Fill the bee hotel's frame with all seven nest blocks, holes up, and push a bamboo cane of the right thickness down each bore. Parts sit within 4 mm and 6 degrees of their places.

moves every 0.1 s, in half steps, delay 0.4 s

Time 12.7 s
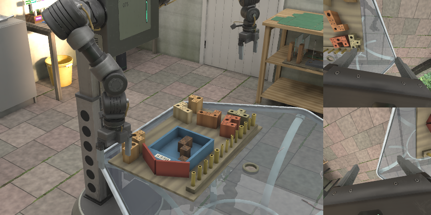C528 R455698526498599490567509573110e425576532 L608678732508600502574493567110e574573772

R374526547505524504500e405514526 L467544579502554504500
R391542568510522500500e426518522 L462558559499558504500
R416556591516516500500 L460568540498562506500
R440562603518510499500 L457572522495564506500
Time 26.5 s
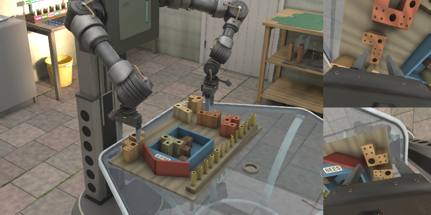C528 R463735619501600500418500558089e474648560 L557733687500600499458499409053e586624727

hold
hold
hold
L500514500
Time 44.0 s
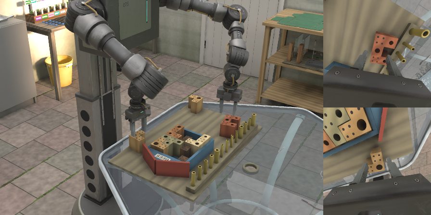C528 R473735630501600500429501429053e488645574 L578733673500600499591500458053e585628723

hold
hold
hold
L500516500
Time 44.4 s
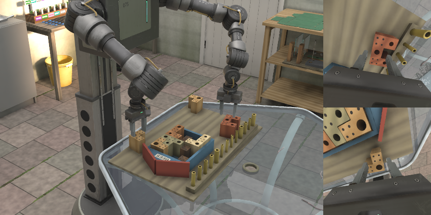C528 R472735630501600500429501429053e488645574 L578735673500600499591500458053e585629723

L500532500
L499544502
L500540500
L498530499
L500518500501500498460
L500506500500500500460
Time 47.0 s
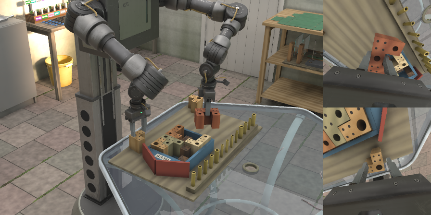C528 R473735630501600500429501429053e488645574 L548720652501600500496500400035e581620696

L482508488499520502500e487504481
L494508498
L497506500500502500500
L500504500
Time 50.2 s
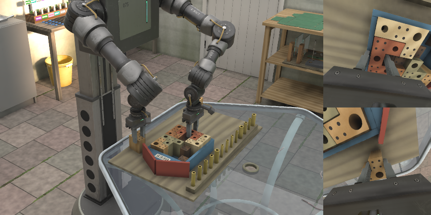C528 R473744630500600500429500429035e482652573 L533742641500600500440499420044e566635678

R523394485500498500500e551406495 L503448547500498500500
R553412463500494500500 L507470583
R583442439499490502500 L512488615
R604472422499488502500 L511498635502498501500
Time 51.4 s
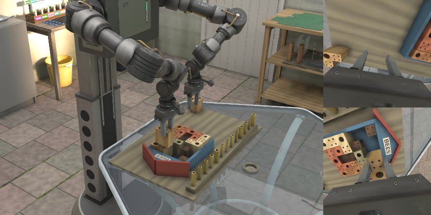C528 R506720605499600500439500421035e484622557 L537729687500600499443500418053e583629713

R501506498 L508504627e442480690
R498504499 L510510606
L509516574
R498500499 L507520539
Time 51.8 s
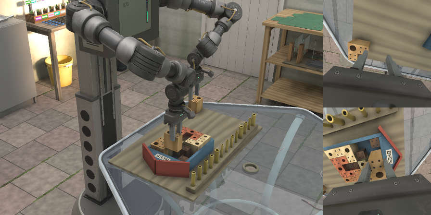C528 R513722600500600500441500419035e485620557 L539730715500600499444499417053e582631748

L502520517
L500516503
L499510502
hold
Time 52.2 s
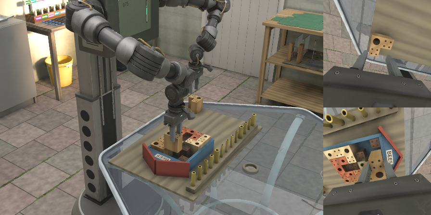C528 R513723601500600500441500419035e485621557 L541732735500600500445500416053e572627778

L500502500
hold
hold
hold
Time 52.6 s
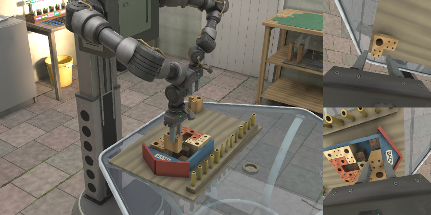C528 R513723600500600500441500419035e485621557 L541735736500600500445500417053e570628781

R500502500 L498502499
R499504502501502498500 L500506500
R499510502 L500510500
R498514499 L500512500
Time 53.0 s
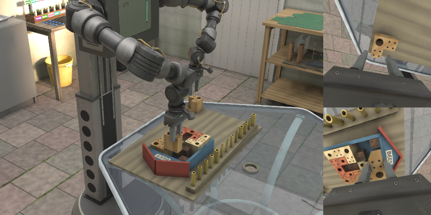C528 R513723600500600500441500419035e485621557 L541735735500600500445500416053e570628781

R498518499 L498514499
R500520500 L500516500
R499522502 L500516500
R500526500 L499516502
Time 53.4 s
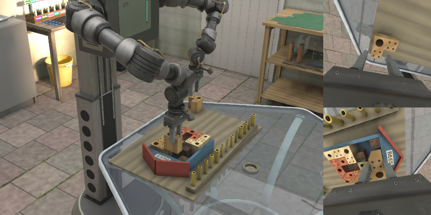C528 R513724600501600500440501420035e484622557 L541737735500600499445500417053e570628780

R500530500 L500516500
R500534500 L500516500
R500540500 L500514500
R499548502 L500512500
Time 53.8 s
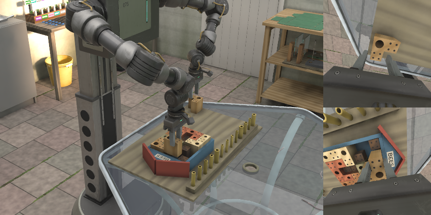C528 R513728600500600500440501420035e484625558 L541740735500600500445500417053e570630779

R500542500 L500510500
R500532500 L499508502
R500518500 L499506502
R499510502500500500510 L498504499500498500460
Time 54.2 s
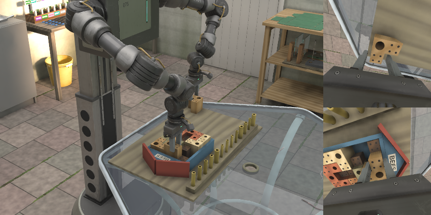C528 R513736600500600500440500420035e483630559 L541743735500600500445500416053e570632778

L498502499500498500460
L500500500500500500460
L502500501500500500460
L500500500500500500463
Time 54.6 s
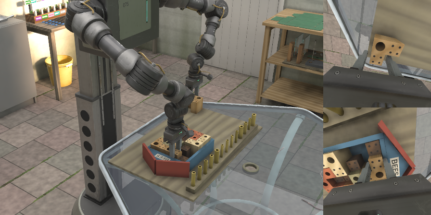C528 R513742600500600500440501420035e483635561 L541745736500600500445500416053e569633778

hold
R500494500 L500494500
R501466498 L498466499
R504434495500504500489 L497430495500502500500
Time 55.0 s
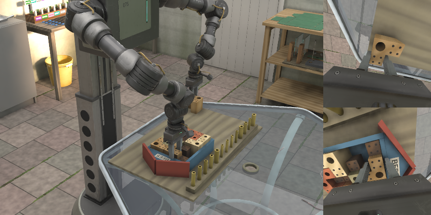C528 R513742601500600500441500420045e483636561 L541745735500600500446500416035e569634778

R509414479500518500500e500436472 L495400475500508500500e522454492
R511416458500538500500 L492392450500516500500e542462452
R520438431500566500500 L492414411500530500500e562486383
R525468409502590501500 L492446380503542500500e572508322
R528490399502600501500 L491476362503550500500e560514289
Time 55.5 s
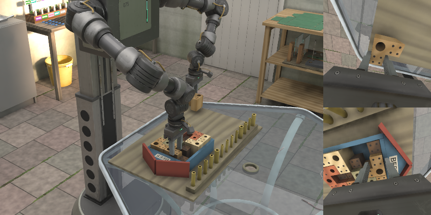C528 R513736600501600500440501420045e483631559 L541738735500600500445500416035e570630780

R528498399502604501500 L491490356501554498500e536512293
R528500402500604500500 L488498356500554500500e511506311
R526500408499602502500 L485498359500552500500e497500333
R524500416499592502500 L486498358498552499500e485494347
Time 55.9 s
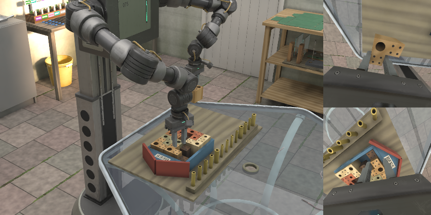C528 R517723589501600500413501451034e479622552 L539721720500600499431499428035e580626761

R521504430500576500500 L486498358498552499500
R513506449500550500500 L488498356497552500500
R508506468498530499500 L488498356499552502500
R504506488498512499500 L488498359500552500500
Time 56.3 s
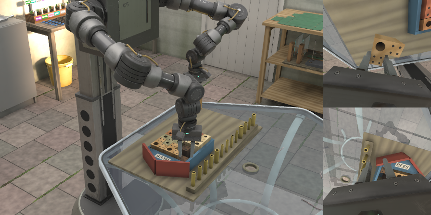C528 R522723568500600500402500521034e474624549 L538720691500600500409500458035e585628722

R503506497 L488498359498552499500
R500504500500500500500 L488498359498552499500e445480396
L486498358497552500500
L488498359497552500500
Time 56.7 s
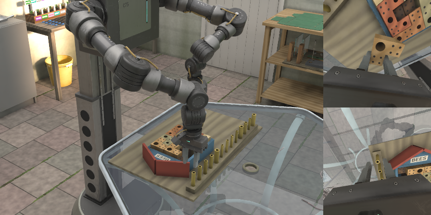C528 R526724557500600501418499557034e473626549 L535720663500600500400500493035e579626696

R499500502 L489498367498550499500
L491498390498542499500
L493500417498530499500
L498506452498518499500
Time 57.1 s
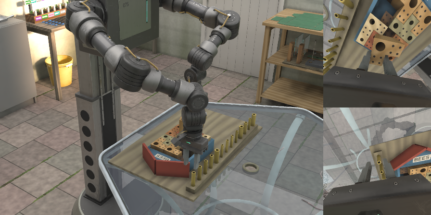C528 R526725557500600500419500559034e473626549 L533720634500600500404500529035e568623675

L502510476
L501510493499504502500
L500508497
L500504500500500500500
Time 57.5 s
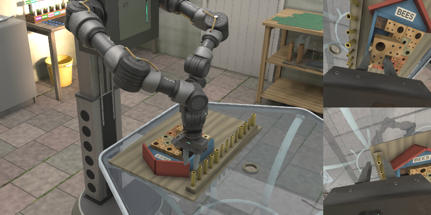C528 R526725557500600500419500559034e473626549 L531720611500600500417500556035e554621659

hold
L499498502
R500500500
hold
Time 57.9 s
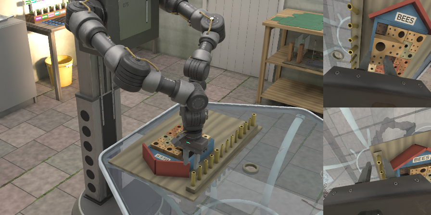C528 R526725557500600500419500559034e473626549 L531722608500600499419500559035e551622657

hold
L502502501
L502506504
L502510504502502501500
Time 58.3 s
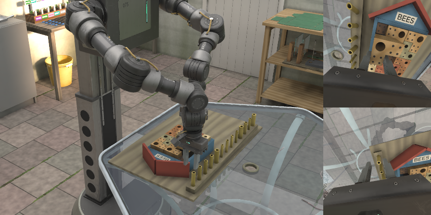C528 R526725557500600500419500559034e473626549 L530722608500600500419501559035e551622657

L500512503
L500516500
L500520500
L500524500
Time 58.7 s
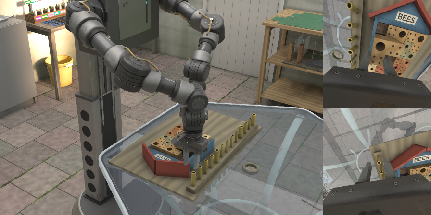C528 R526725557500600500419500559034e473626549 L531723608500600500419501559035e551623657

L499528502
L500530500
L500532500
L500542500498500499500e485540506
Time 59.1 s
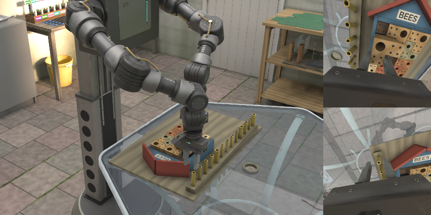C528 R526725557500600500419500559034e473626549 L531726608500600500420500560035e549625657

L500548500e482546506
L499544502
L500532500
L500518500
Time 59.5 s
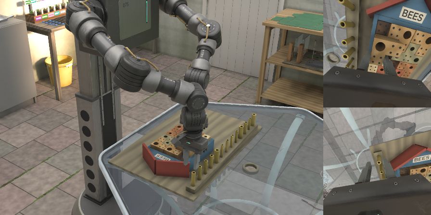C528 R526725557500600500419500559034e473626549 L531733608500600500420500560035e547629656

L500510500500500500510
hold
hold
hold
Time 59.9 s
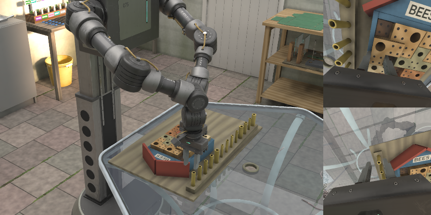C528 R526725557500600500419500559034e473626549 L531741608500600500420500560035e543637657

L500494500
L500468500e518486507
L503442500500496500485
L514436501500478500500
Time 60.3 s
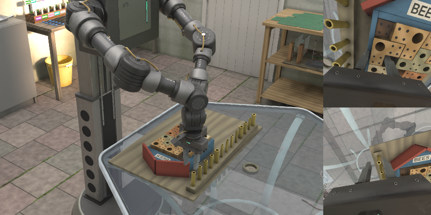C528 R526725557500600500419500559034e473626549 L531743608500600500420500560045e543638657

L523450503500456500500
L530468504500430500500
L532484502499412502500
L533494504499400502500
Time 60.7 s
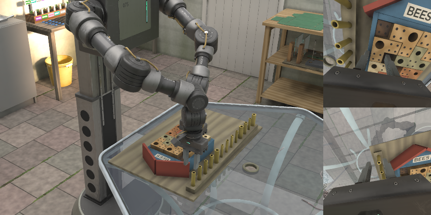C528 R526725557500600500419500559034e473626549 L531737608500600500419501559045e546635658

L535496505500400500500
L535496505500398500500
R502500504 L533498504500398500500
R517506524 L534500502500398500500
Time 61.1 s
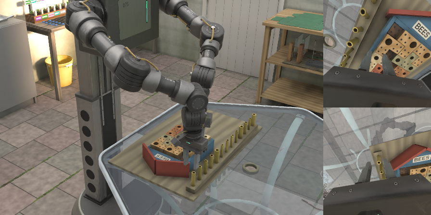C528 R526725557500600500419500559034e473626549 L536730609500600500402500519030e551633661

R535514549 L534500502500400500500
R547518566 L536500503500400500500
R548518567 L536500506500400500500
R535518552 L535500505500400500500
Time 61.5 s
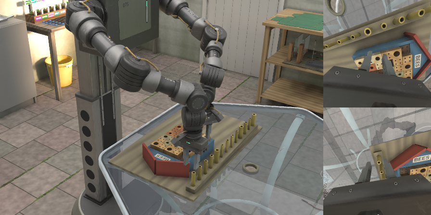C528 R526725557500600500419500559034e473626549 L543729609500600499413500451030e553637665

R519516531 L534500502498400499500
R507512511 L533500501500400500500
R502508501 L532502502500400500500
R500504500 L532500502500400500500
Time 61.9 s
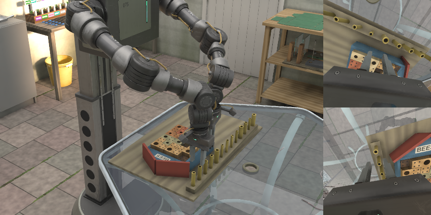C528 R534728568500600500419500559034e482630557 L550729610500600500465500406030e553639667

L535502505498404499500
L530504504498422499500
L522506502500446500500
R500500500 L511506499500472500500
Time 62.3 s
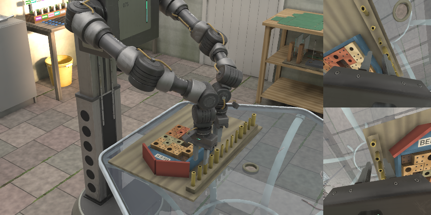C528 R537731572500600500419500559034e485632561 L557729611500600500533500406030e553641668

L504506498500490500500
L500506500
hold
hold
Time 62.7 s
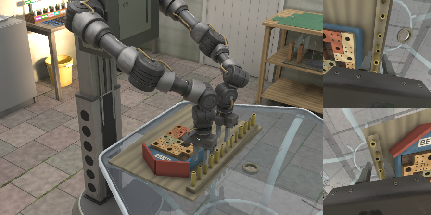C528 R537731572500600500419500559034e485632561 L563730612500600500578500437030e553642668

hold
hold
L500518500
L500536500
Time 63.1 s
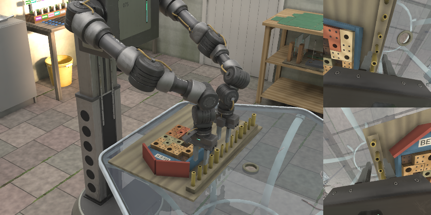C528 R537731572500600500419500559034e485632562 L564731611500600500581500441030e552643668

L499548502
L500546500
L500536500
L500520500500500500470
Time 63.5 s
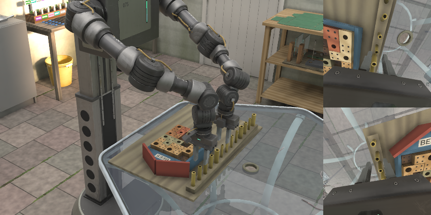C528 R537731572500600500419500559034e485632562 L564733611500600500581500441030e552643667

hold
L500502500
hold
L500496500
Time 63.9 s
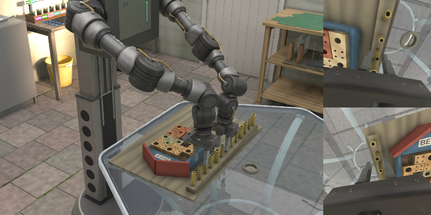C528 R537731572500600500419500559034e485632562 L564741611500600500581500441030e546645663

L500468500
L500434500
L499404502
L489394504e551464526
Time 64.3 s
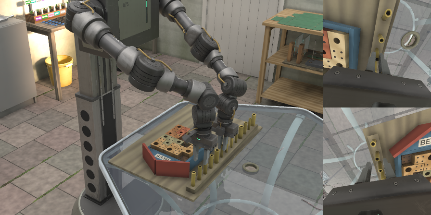C528 R537731572500600500419500559034e485632562 L564742611500600500581500441011e544645662

L456410503500500500500e542460518
L417440507e529460505
L382472515e513472497
L367488518e497478485
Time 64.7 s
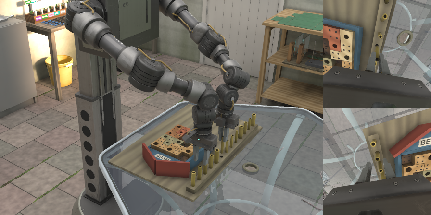C528 R537731572500600500419500559034e485632562 L563728611500600499581499441011e553643668

L360498518e484476472
L358500516e472464455
L359502515e462456446
L368502514e451454440
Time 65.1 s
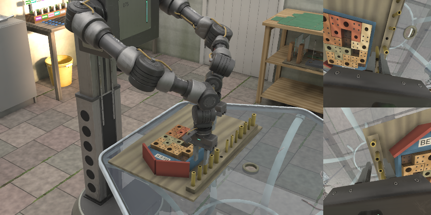C528 R537731572500600500419500559034e485632562 L547717613501600499581498441011e559636670

L392504513e450456444
L422506511e457476460
L454508506e472498480
L475512503e483510492
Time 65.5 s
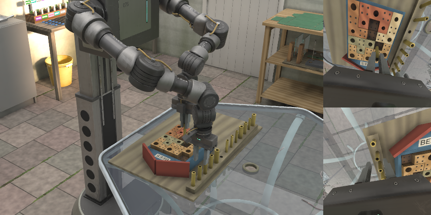C528 R537731572500600500419500559034e485632562 L519717616501600499581499441011e555630663

L493512502
L497510500
hold
hold
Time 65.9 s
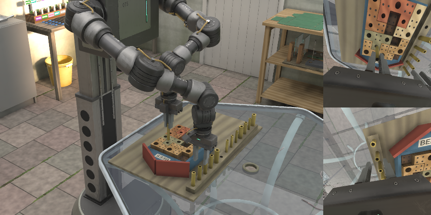C528 R537731572500600500419500559034e485632562 L505719617501600499581499441011e546624654

hold
hold
L500502500
L500506500
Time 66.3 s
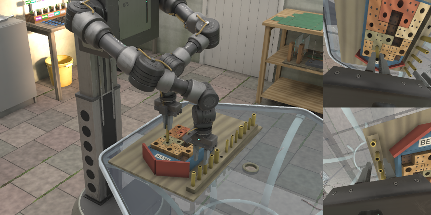C528 R537731572500600500419500559034e485632562 L504720617500600499581499441011e545626654

L500510500
L500514500
L500518500
L500522500
L500530500
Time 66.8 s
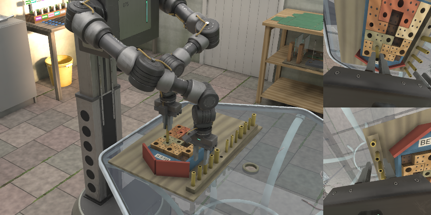C528 R537731572500600500419500559034e485632562 L504721617500600499581499441011e545626654

L500538500
L500546500
L500546500
L502542501
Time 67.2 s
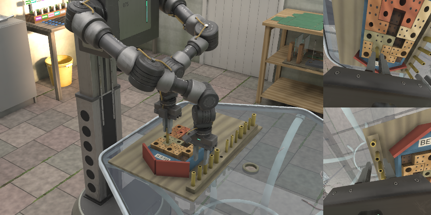C528 R537731572500600500419500559034e485632562 L504725617500600499581499441011e544629654

L500530500
L500518500e498522509
L499510502500500500510e500520510
L500504500500500500508e501514508
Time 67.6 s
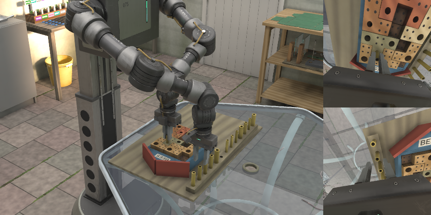C528 R537731572500600500419500559034e485632562 L504734617500600500581500441011e542635655

Le499508504
L500500500
L500492500
L499464502
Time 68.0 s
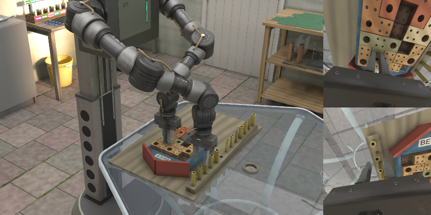C528 R537731572500600500419500559034e485632561 L504737617500600499581499441014e541639656

L502434501500500500511
L514420501
L532430502e537444502
L573456505e554458523
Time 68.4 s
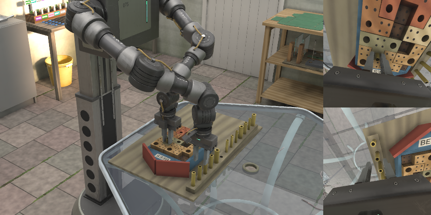C528 R537731572500600500419500559034e485632562 L504737617500600500581499441019e541640657

L610480507e565468540
L639494510e571476552
L646498507e564476552
L649500507e558476552
